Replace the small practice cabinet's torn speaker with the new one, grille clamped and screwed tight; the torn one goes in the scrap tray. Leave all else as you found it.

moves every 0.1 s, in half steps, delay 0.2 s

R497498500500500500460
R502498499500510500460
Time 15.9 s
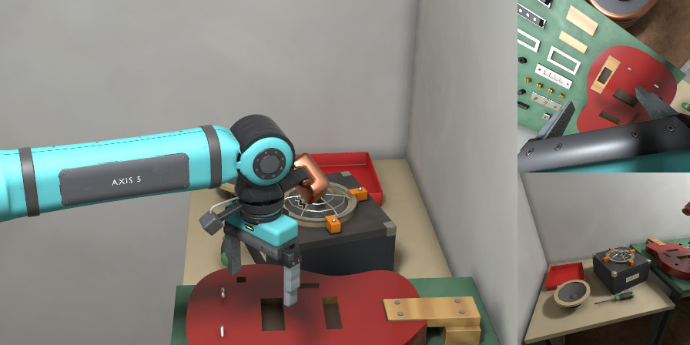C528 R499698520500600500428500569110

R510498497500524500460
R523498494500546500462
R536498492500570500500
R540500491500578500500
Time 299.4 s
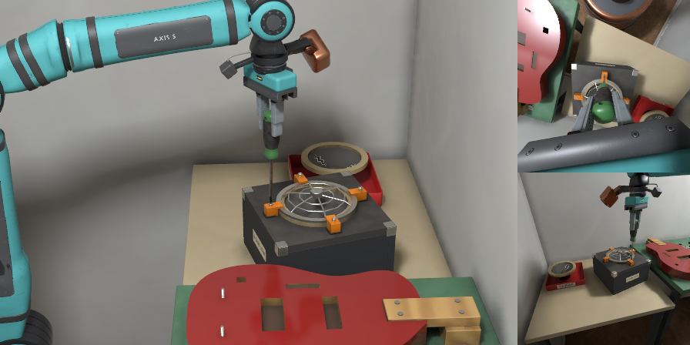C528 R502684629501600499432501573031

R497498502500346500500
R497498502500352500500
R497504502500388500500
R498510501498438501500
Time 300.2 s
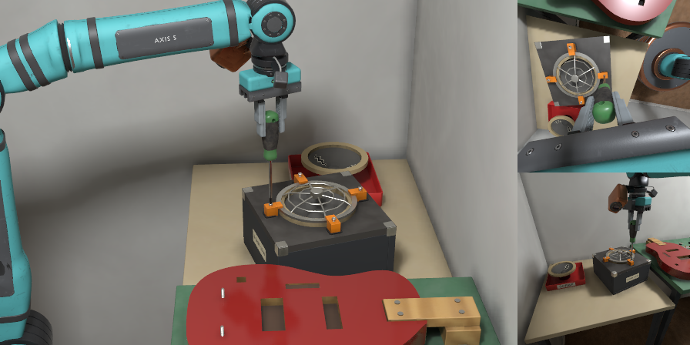C528 R502685630500600500410500457031

R498502497500650500500
R496502498500654500500
R496502498500656500500
R495502496500656500500
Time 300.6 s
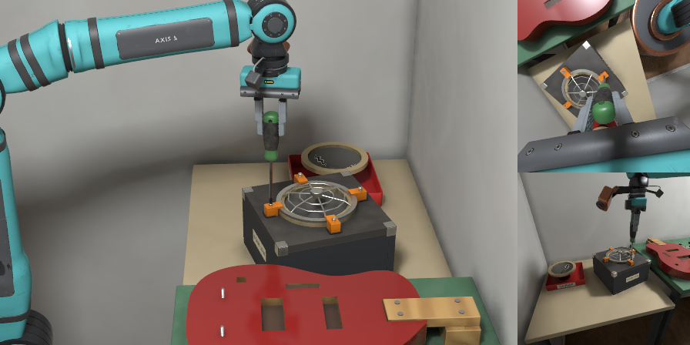C528 R502685629500600500403500524031

R494502499500654500500
R494502499500654500500
R493502500500654500500
R493502500500656500500
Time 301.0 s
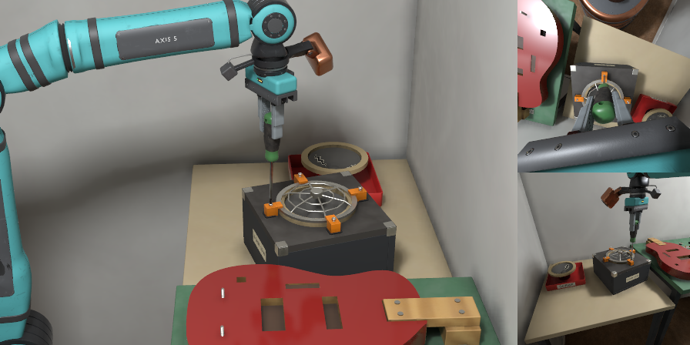C528 R502685629500600500452500588031

R494502502500656500500
R494502502500656500500
R495502503500654500500
R495502503500654500500
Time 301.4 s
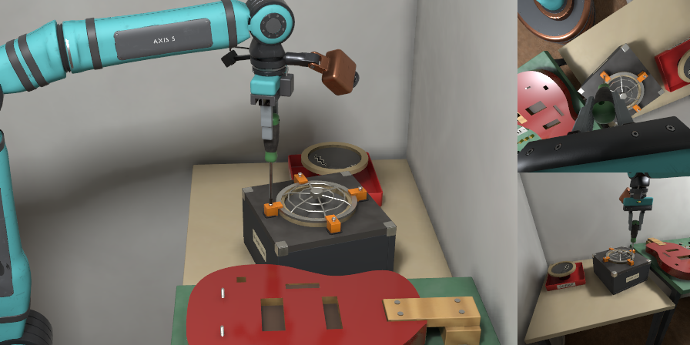C528 R502685629500600500533500594031

R497502502500654500500
R497502502500656500500
R497502502500656500500
R498502504500656500500
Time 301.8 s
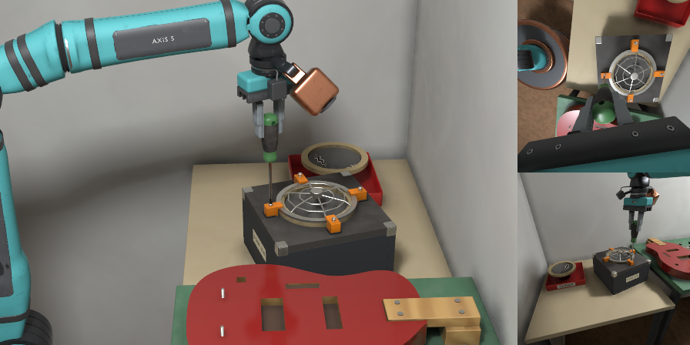C528 R501685629500600500592500540031

R498502504500654500500
R500502503501654502500
R500502503501652502500
R500502500501618502500
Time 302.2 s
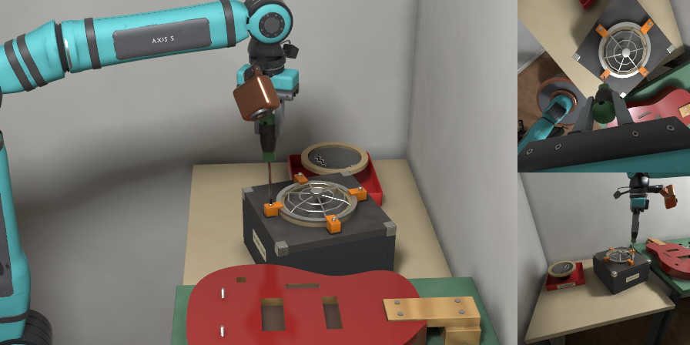C528 R501685630500600500591500459031

R498502501500572500500
R497502500500534500500
R497502500
hold
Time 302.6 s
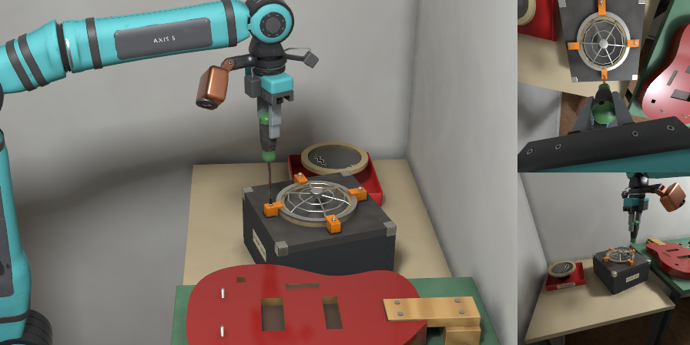C528 R501685630500600500546500411031

hold
R497496500
R497490500500494500500
R497488500500456500500
R496488498500410500500
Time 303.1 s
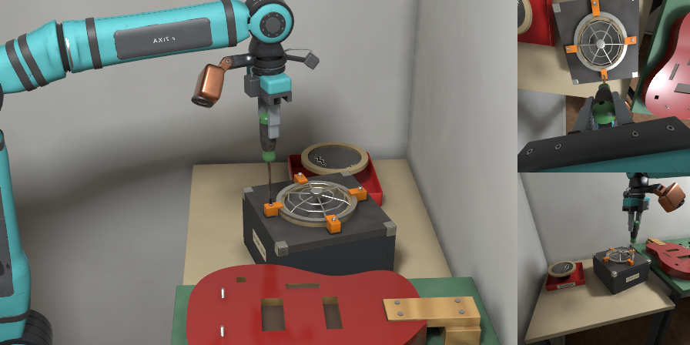C528 R501685630500600500541500409031

R496492498500374500500
R496496498500358500500
R496496498500352500500
R498498497500348500500
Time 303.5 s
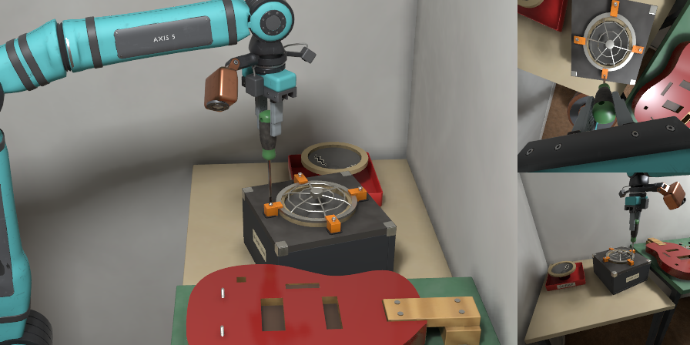C528 R501684630500600500571500429031

R498496497500348500500
R498498497502346499500
R499496498502346499500
R499496498502346499500
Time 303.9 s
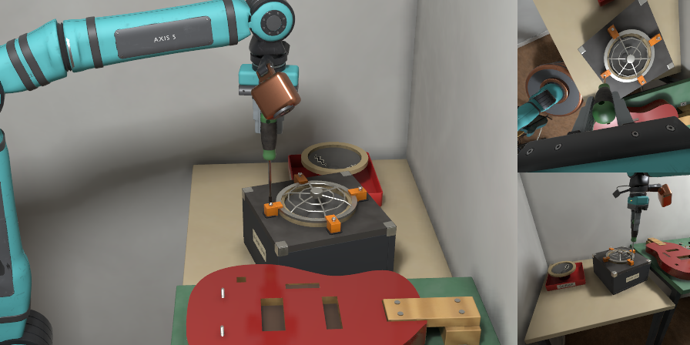C528 R501684629499600500600501503031

R499496498502348499500
R499498498502348499500
R499498498502348499500
R500498500502346499500
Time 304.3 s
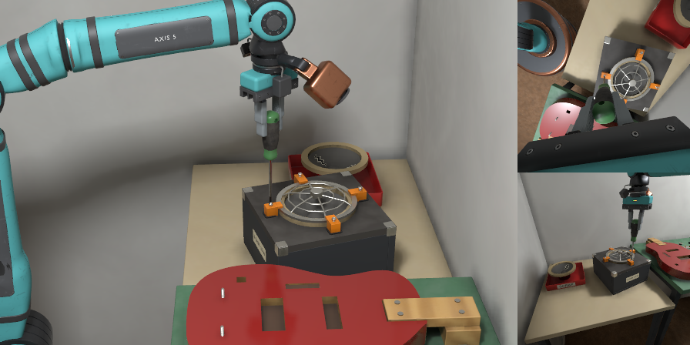C528 R502684629499600500565501576031

R500496500500346500500
R501496502500346500500
R500496503500348500500
R498498501502348499500
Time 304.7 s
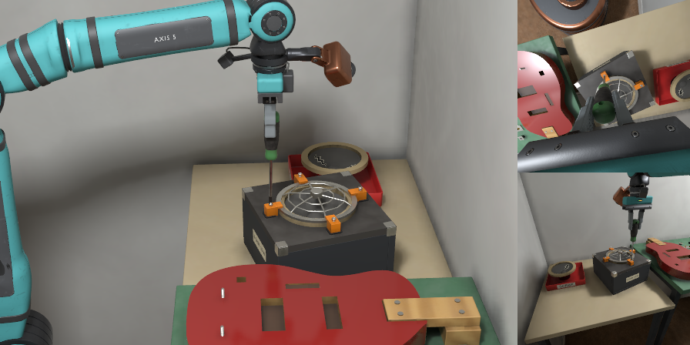C528 R502684629500600499488501599031

R498498501501348502500
R498498501501346502500
R500496503500346500500
R498496504500346500500
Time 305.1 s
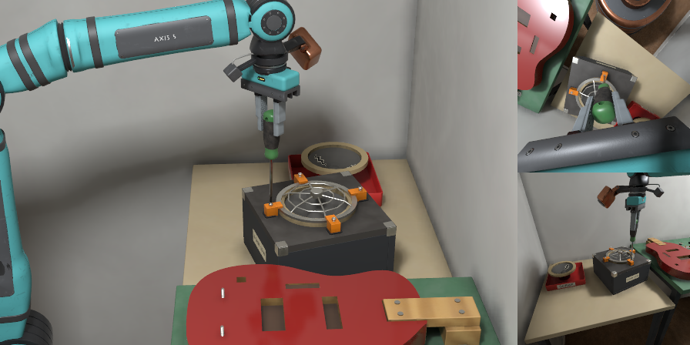C528 R502684629501600499419501558031

R497496502500352500500
R496504501500388500500
R497510500498440501500
R497510500500514500500
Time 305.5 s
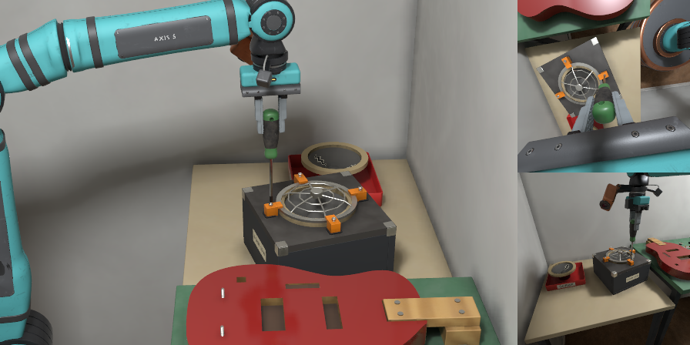C528 R502684630501600500402501479031

R497506500500578500500
R499502498500622500500
R499502498500642500500
R498502497500650500500
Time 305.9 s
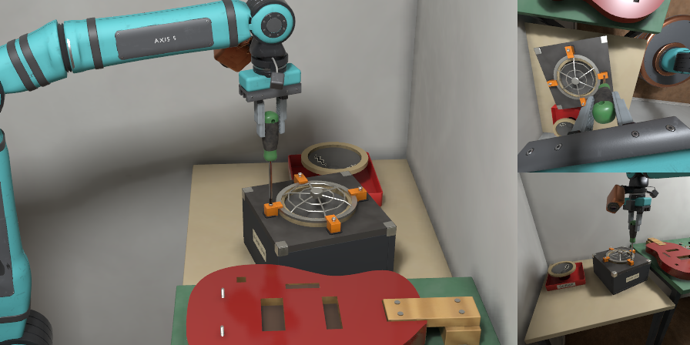C528 R502685630500600500405500468031

R496502498500654500500
R495502496500654500500
R496502498500654500500
R494502499500654500500
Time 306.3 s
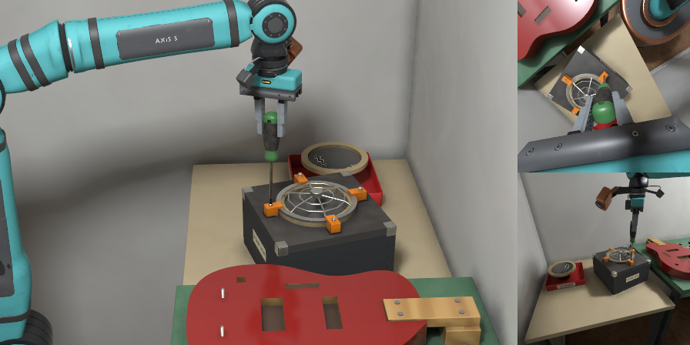C528 R502685629500600500410500543031

R494502499500656500500
R493502500499656498500
R493502500500656500500
R494502502500654500500
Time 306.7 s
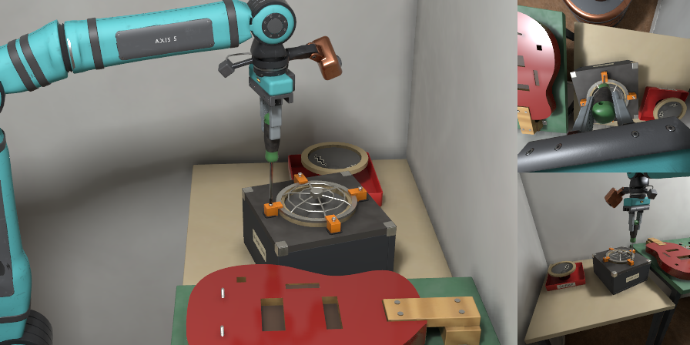C528 R502685629500600500471500596031

R496502501500654500500
R497502502500654500500
R497502502500654500500
R495502503500654500500
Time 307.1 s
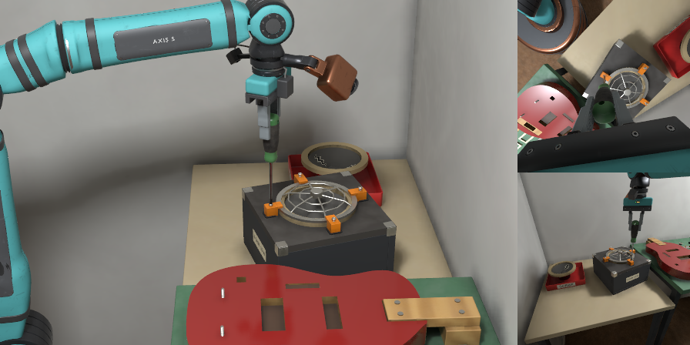C528 R501685629500600500552500586031

R495502503500656500500
R498502504500656500500
R498502504500656500500
R500502503501652502500
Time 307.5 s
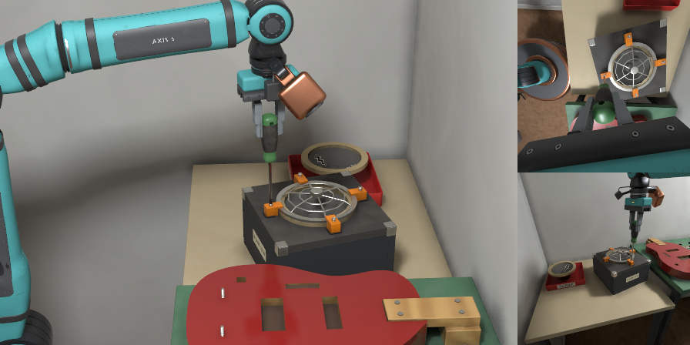C528 R501685629500600500598500520031

R500502503500628500500
R497498500500488500500
hold
hold
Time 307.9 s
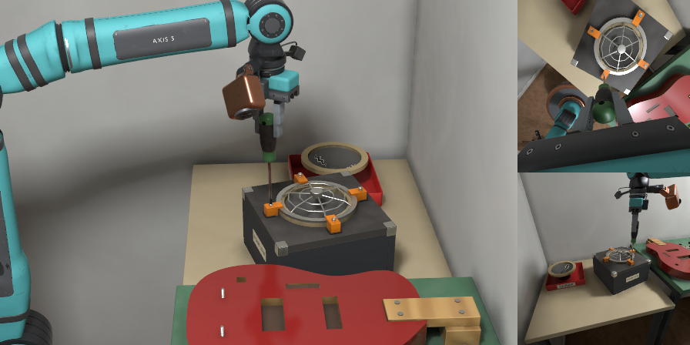C528 R501685630500600500583500445031

hold
hold
hold
hold
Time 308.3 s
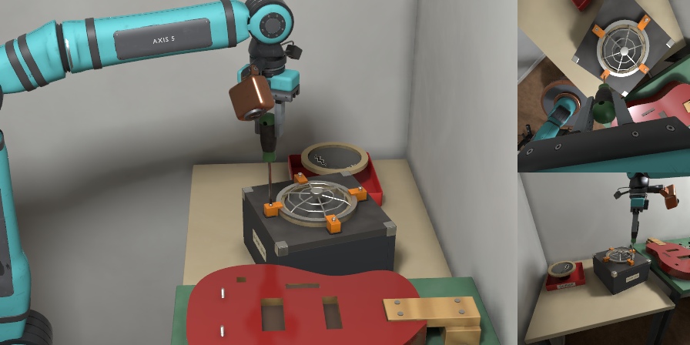C528 R501685630500600500593500462031

R497496500500504500500
R497494500500512500500
R497488500
R497482500
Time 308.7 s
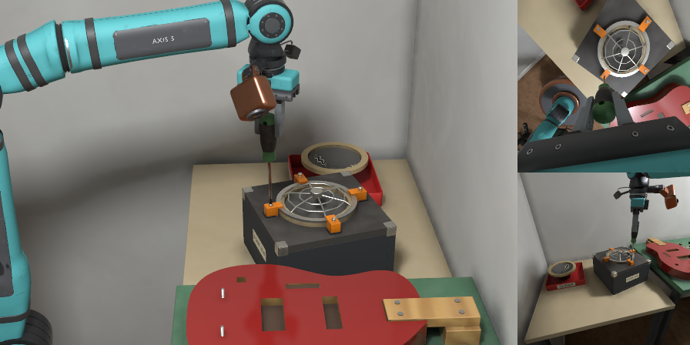C528 R501685630500600500593500463031

hold
R497488500
hold
hold
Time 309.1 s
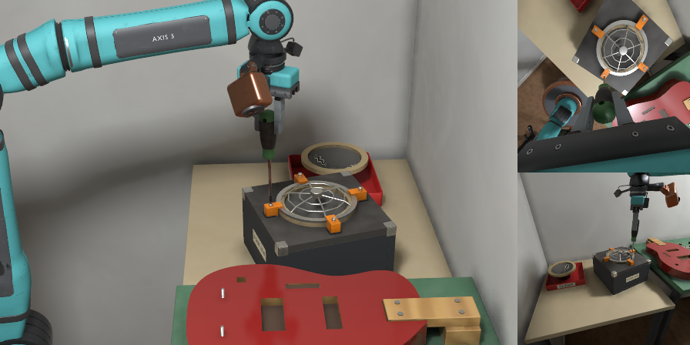C528 R501684630500600500591500459031

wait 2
R498494501500496500500
R500490500500488500500
R505486497500466500500
R510484493500440500500
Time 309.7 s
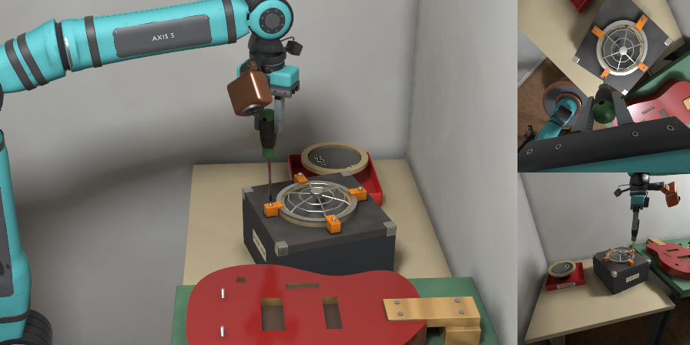C528 R501683629500600500591500459031

R517488490500408500500
R523490488502384499500
R528492485500366497500
R530494483500358497500
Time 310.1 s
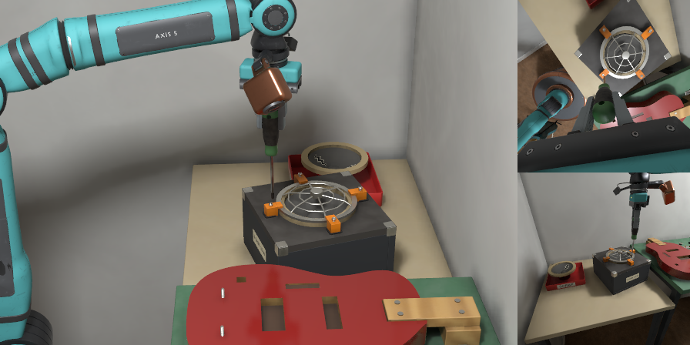C528 R503681629500600500599500485031

R530496483500354497500
R530496483500354500500
R530494483500352500500
R530494483502352499500
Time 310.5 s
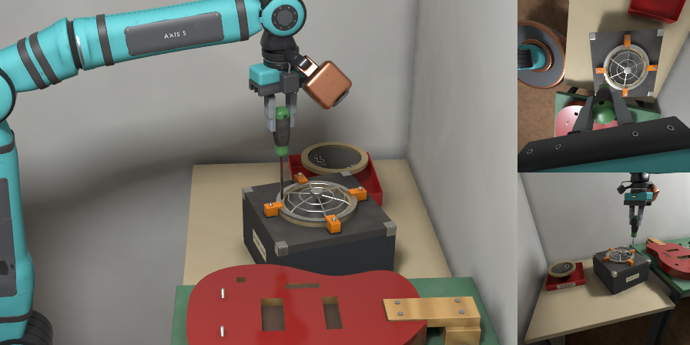C528 R508681626500600500583500556031

R528496485502352499500
R531496485502352499500
R530494483500352500500
R530494483500352500500
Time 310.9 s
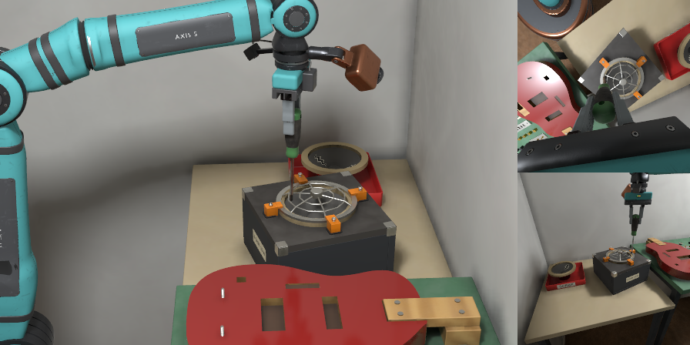C528 R513681624500600500517500599031

R528496485500352500500
R530496486501352502500
R528494485501352502500
R530494483501352502500
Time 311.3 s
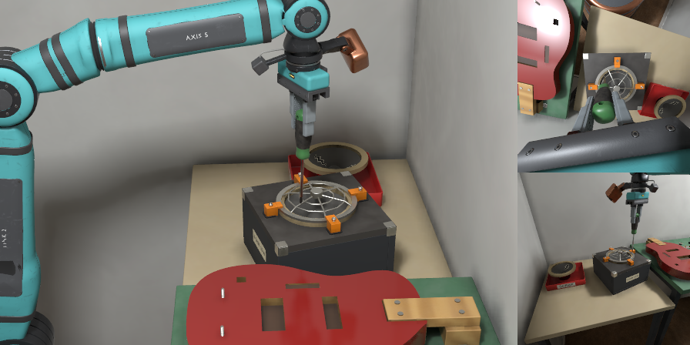C528 R518680621500600500441500581031

R530494483500352500500
R530496483500352500500
R530496483500352500500
R531494485500352500500
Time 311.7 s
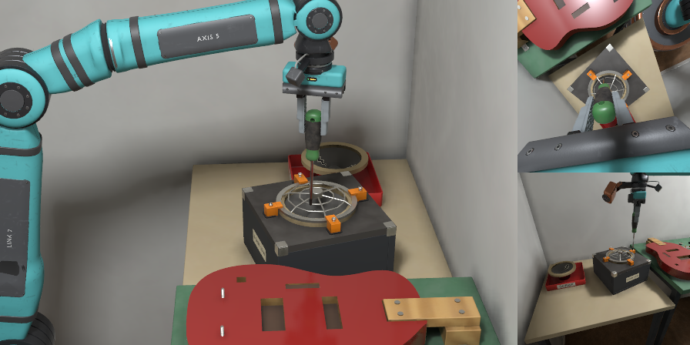C528 R523680619500600500401500513031

R531496485500352500500
R530496486500356500500
R525500487500370500500
R521504488500390500500
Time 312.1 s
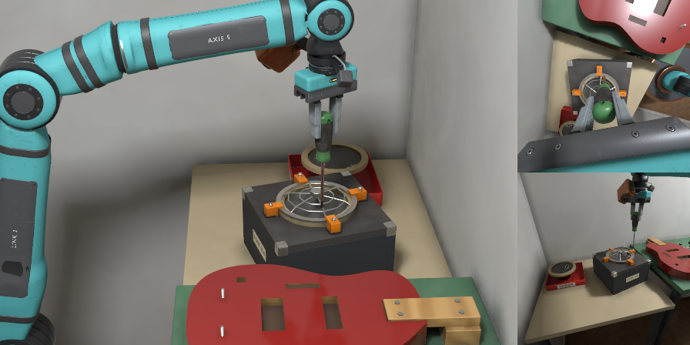C528 R528680616500600500422500438031

R514508492497420500500
R508508494499450498500
R502504499499474498500
hold
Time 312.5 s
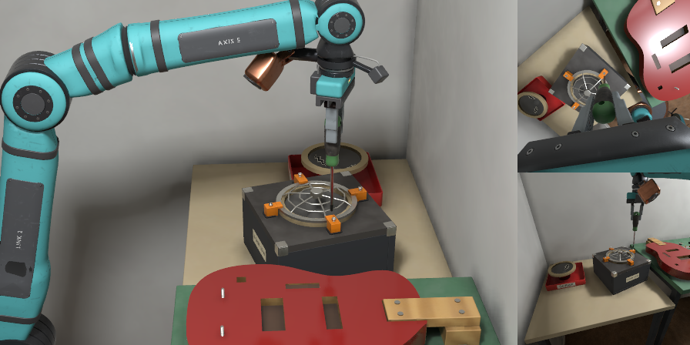C528 R532681614500600500474500403031

hold
hold
hold
R497502500
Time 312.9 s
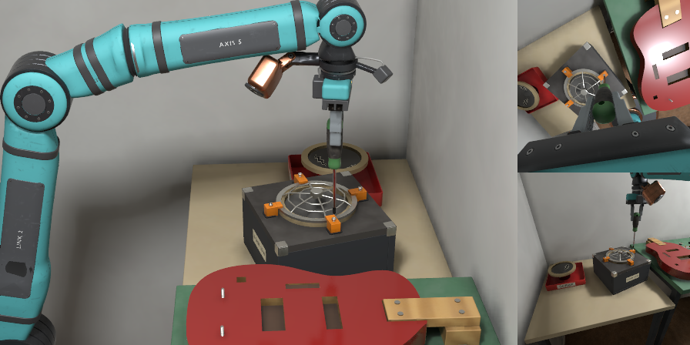C528 R533682614500600500485500401031

R497508500
R497516500500502500500
R497518500500510500500
R497514500500548500500
R498506501500592500500
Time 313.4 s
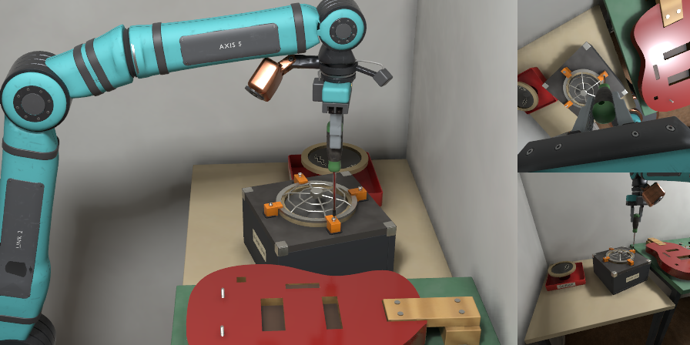C528 R533683614500600500485500401031

R499504498498628501500
R500504500498644501500
R499504498500652500500
R499504498500654500500
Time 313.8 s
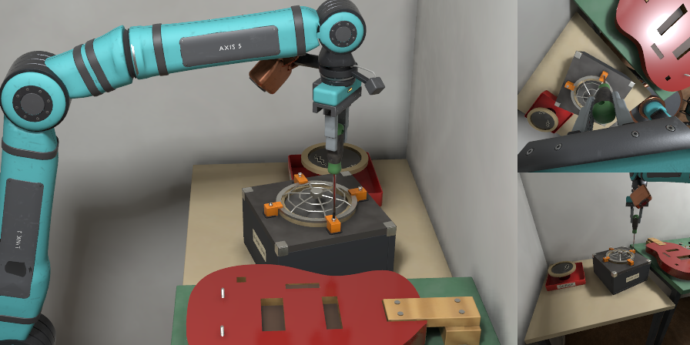C528 R533684614500600500442500419031

R498504497500654500500
R498504497501654502500
R498504497501654502500
R496504498500654500500
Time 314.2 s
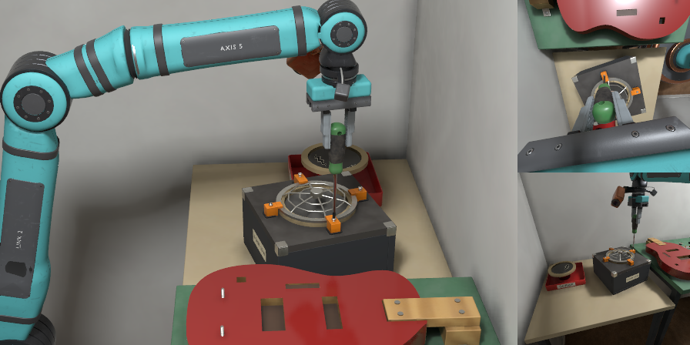C528 R534684614500600500401500488031

R496504498500656500500
R494504499500656500500
R494504499500656500500
R496504501500654500500
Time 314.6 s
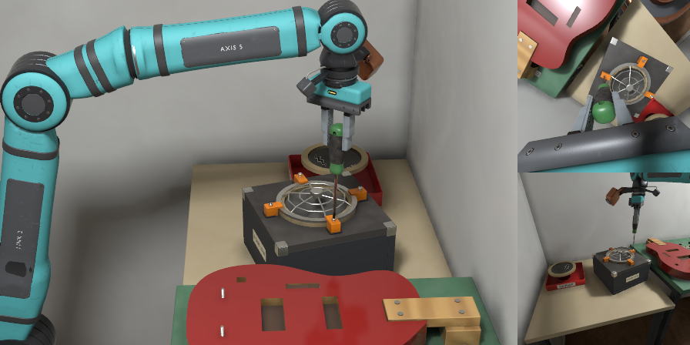C528 R533684613500600500424500565031

R496504501500654500500
R496504501500654500500
R496504501500656500500
R494504502500656500500
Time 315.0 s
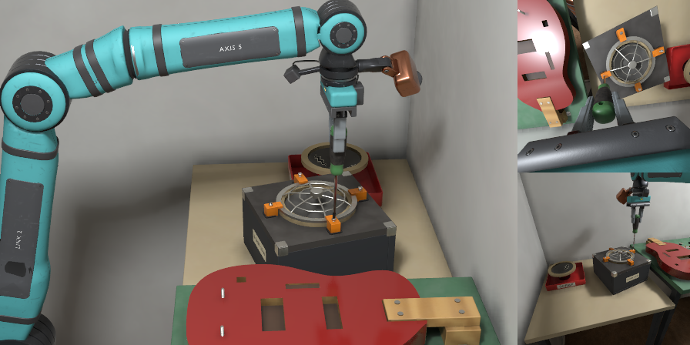C528 R533684613500600500498500600031

R495504503500656500500
R495504503500654500500
R497504502500654500500
R498504504500654500500
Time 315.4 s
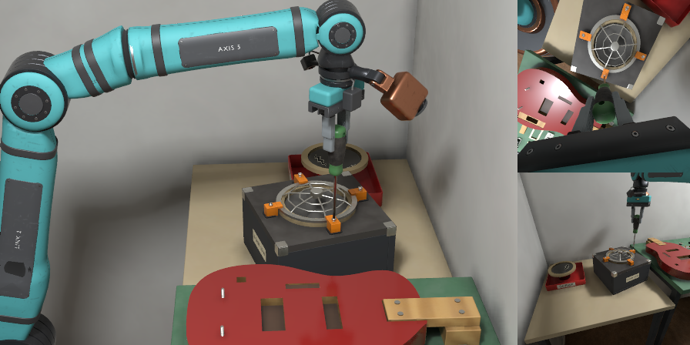C528 R533684613500600500573500568031

R498504504500654500500
R498504504500654500500
R500504503500656500500
R500504503500656500500
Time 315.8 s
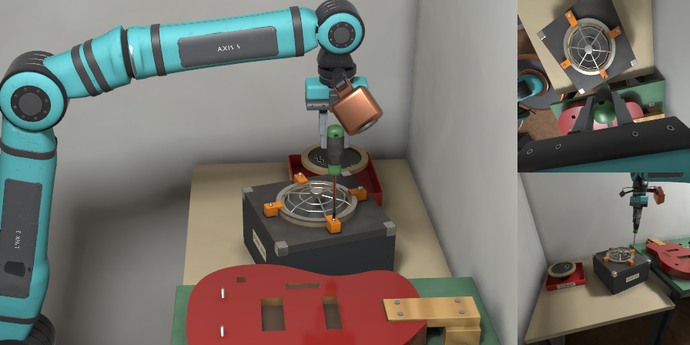C528 R532684613500600500600500492031

R500504503500656500500
R500504503500646500500
R498504501500608500500
R500504500500564500500
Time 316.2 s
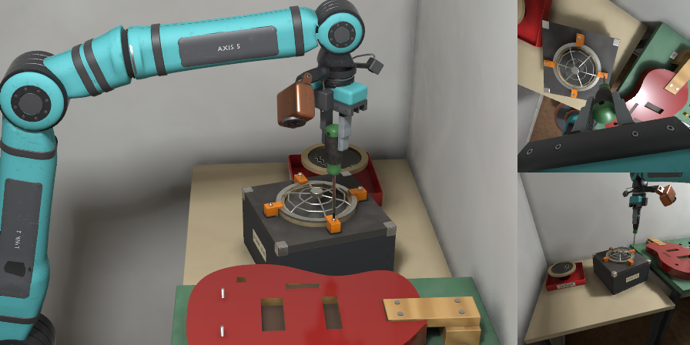C528 R532684614500600500561500421031

hold
hold
hold
hold
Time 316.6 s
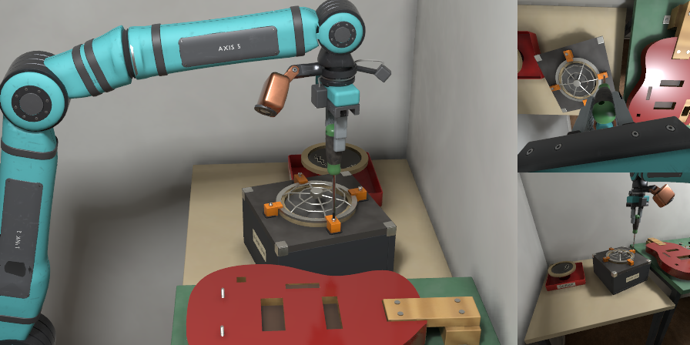C528 R533684614500600500528500404031

R498496501
R497492502499494498500
R496490501499456498500
R494490499499410498500
R493492497500374500500
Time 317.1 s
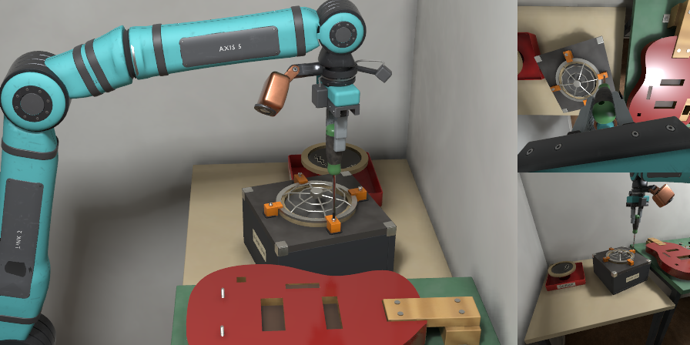C528 R533684614500600500528500404031

R496494498500356500500
R496496498500350500500
R496496498499348498500
R496496498499348498500
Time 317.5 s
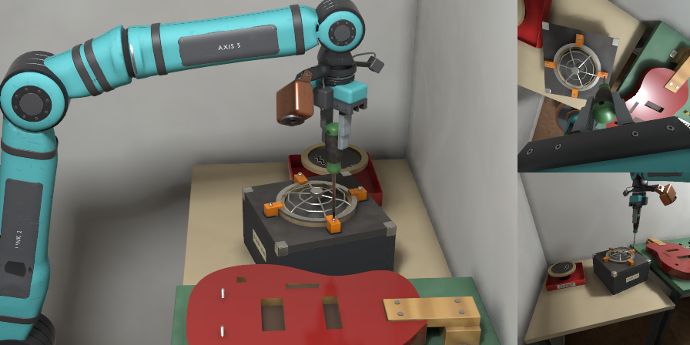C528 R533684614500600500575500433031

R498496497500348497500
R499496498502348499500
R499496498502346499500
R499496498502346499500
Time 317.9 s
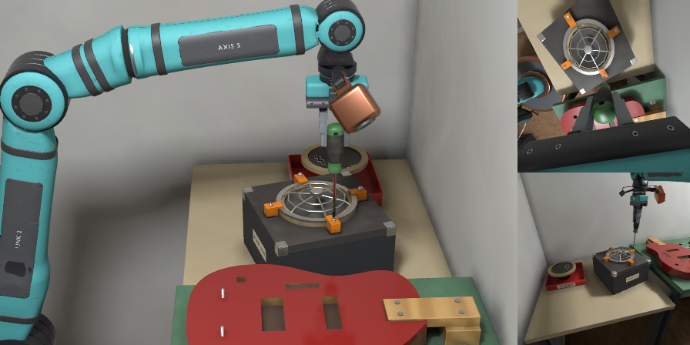C528 R532684613500600500600500510031

R499496498500346497500
R499496498500348497500
R500496500500348500500
R500496500500348500500
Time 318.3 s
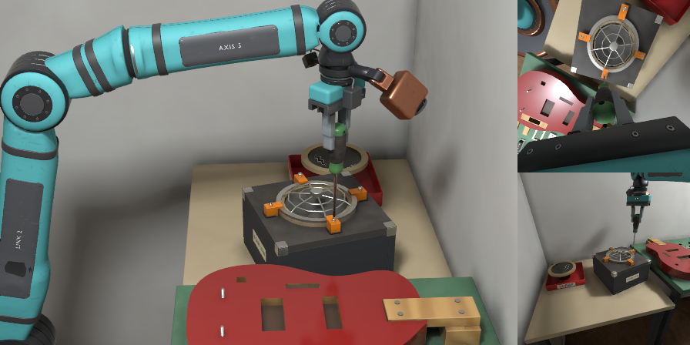C528 R533684613500600500559500580031

R501498502500346500500
R500498503500346500500
R498496504500346500500
R498496504501346502500
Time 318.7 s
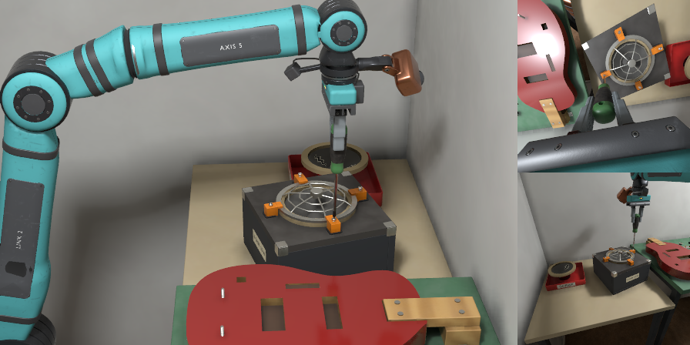C528 R533684613500600500481500598031

R497496502501348502500
R498496501501348502500
R497496502501348502500
R497498502500352500500
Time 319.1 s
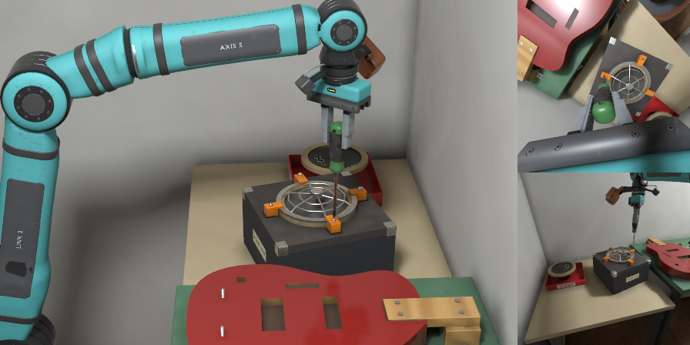C528 R533684613500600500414500552031

R497504502500388500500
R497510502500438500500
R497508500500512500500
R497504500500578500500
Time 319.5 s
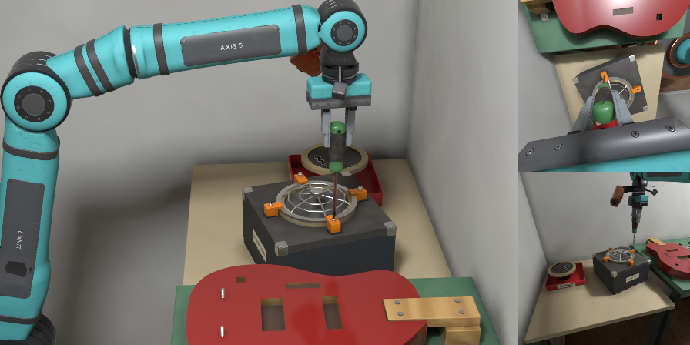C528 R533684614500600500403500476031

R499504498500622500500
R499504498500644500500
R496502498500652500500
R496502498500654500500
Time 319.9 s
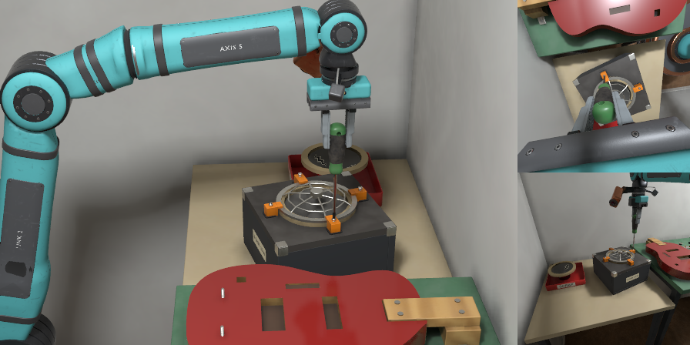C528 R534685614500600500400500498031

R494502499500654500500
R494502499500654500500
R494502499500654500500
R494502499500654500500
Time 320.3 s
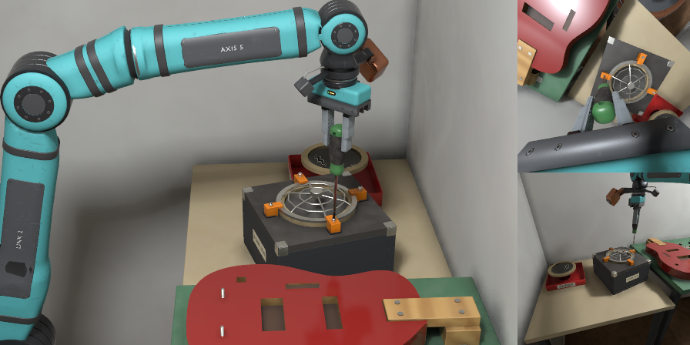C528 R534685613500600500430500572031

R494502499500654500500
R494502502500654500500
R494502502500656500500
R494502502499656498500
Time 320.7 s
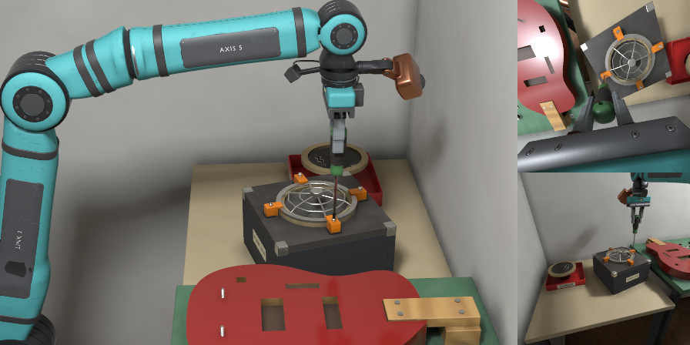C528 R533685613500600500505500600031

R495502503500656500500
R495502503500654500500
R497502502500654500500
R498502504500654500500
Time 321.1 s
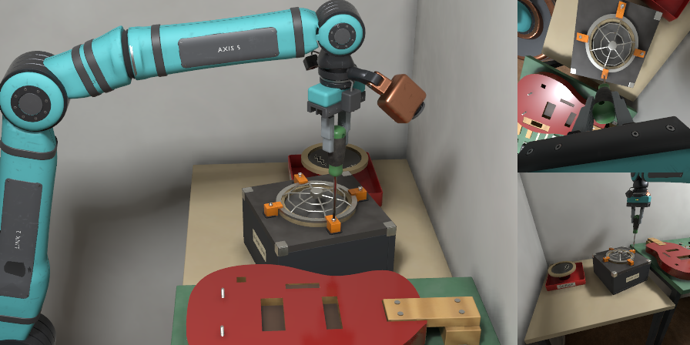C528 R533685613500600500578500563031

R498502504500654500500
R498502504500654500500
R498502504500656500500
R500502503500656500500
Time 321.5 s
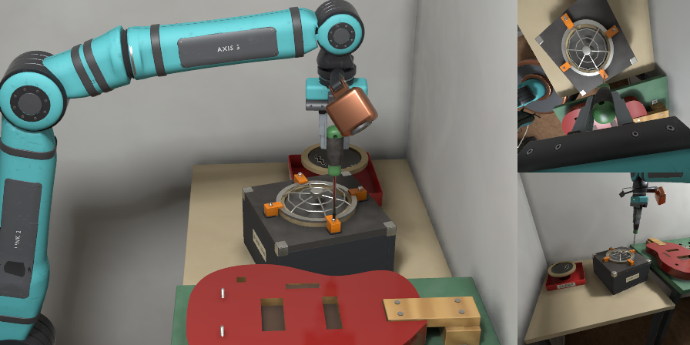C528 R532685613500600500599500486031

R500502503500652500500
R500502503500618500500
R498502501500572500500
hold
